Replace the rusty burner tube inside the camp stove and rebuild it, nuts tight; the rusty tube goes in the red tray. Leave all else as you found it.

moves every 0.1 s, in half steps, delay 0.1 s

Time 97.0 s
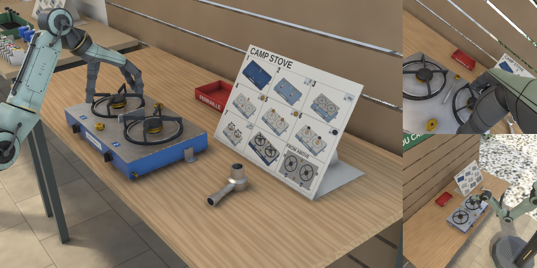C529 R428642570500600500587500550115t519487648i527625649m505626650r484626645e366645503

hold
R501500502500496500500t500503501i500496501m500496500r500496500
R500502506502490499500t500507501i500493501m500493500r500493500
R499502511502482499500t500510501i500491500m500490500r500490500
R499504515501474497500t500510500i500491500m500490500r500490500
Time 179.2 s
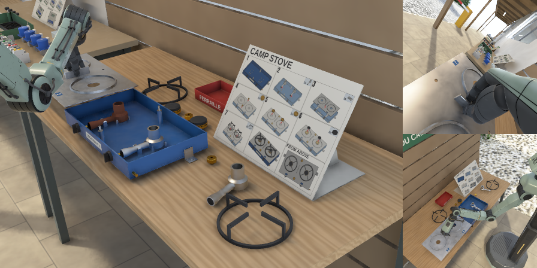C529 R374658663508598516439492578000t520547648i526566650m504565650r485566645e375628553

R437504578
R442516572
R447528564
R458540552t503541478i500472486m503486492
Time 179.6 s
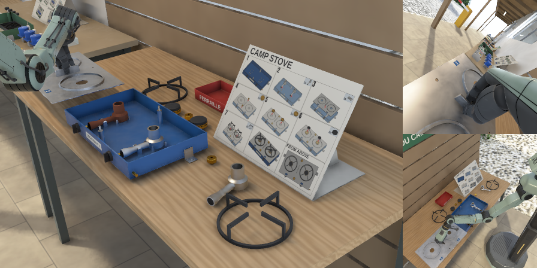C529 R361664680508598516438492578000t520547648i526566650m504565650r485565645e370618564

R469550540
R478554528
R487548519
R493540511
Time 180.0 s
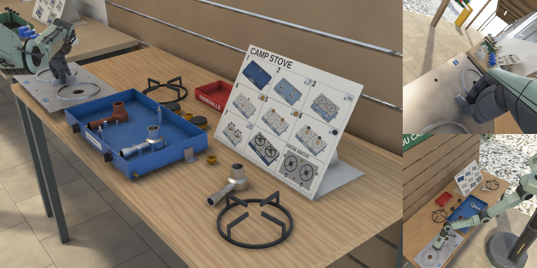C529 R355677687508598516439492578000t520547648i527566650m507565650r485566645e367610571

R497530505
R501526502t501526489i499483493m499492496
R503510501t500505499i500497499m500499500r500499500
R502500499500500500500t500499500i500501500m500501500r500501500
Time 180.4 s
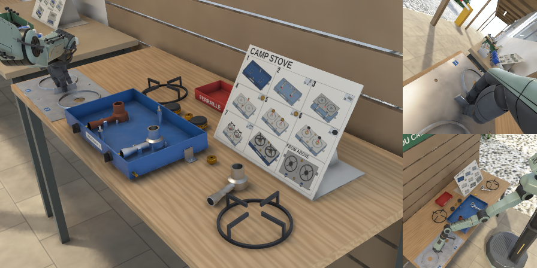C529 R355683688508598518439491578001t520546648i526566650m507566650r485566645e367606574

R501502497r500501500
Rt500500499i500500499m500500499r500502500
R501502497t500500499i500500499m501501500r500502500
Rt500497500i500503500m501504500r500504500
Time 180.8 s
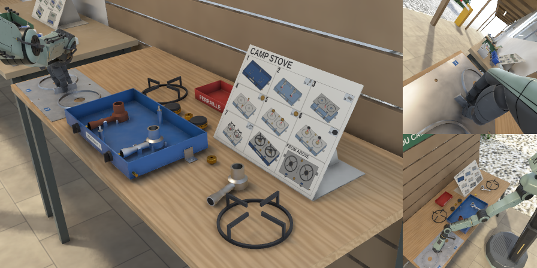C529 R355683687508598517439491578005t520545648i527568650m507568650r485568645e367606574

Rt499492500i500508500m500508500r500508500
Rt499490501i501512500m498511500r500510500
Rt500490500i501508500
Rt500492500i500503500m498503499r499504500
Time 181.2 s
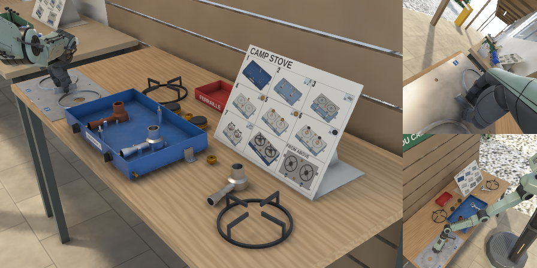C529 R355683687508598517439491578024t519536648i527579650m506579650r484578645e367606574

R500496500t500494500i500499500
R500480500t500492501i500502500m500503500r500504500
R503462497500502500500t500495500i500505500m500505500r500505500
R512452485500504500500t500498500i500504500
